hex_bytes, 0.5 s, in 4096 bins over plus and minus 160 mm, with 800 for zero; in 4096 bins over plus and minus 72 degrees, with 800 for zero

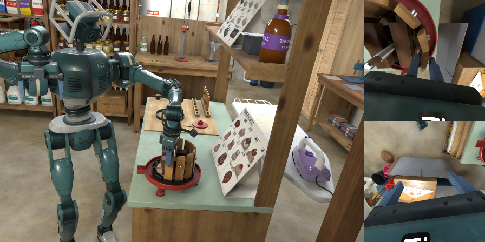R -456 389 979, 0 100 0, 94 0 33, 110. L 9 633 1016, 0 100 -1, -22 -1 -98, 24. Base. Camera 798, 4 41 91, 100 -9 0

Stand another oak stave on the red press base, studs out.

80080080080080080000081577D53F7F780B81CC7D800800800
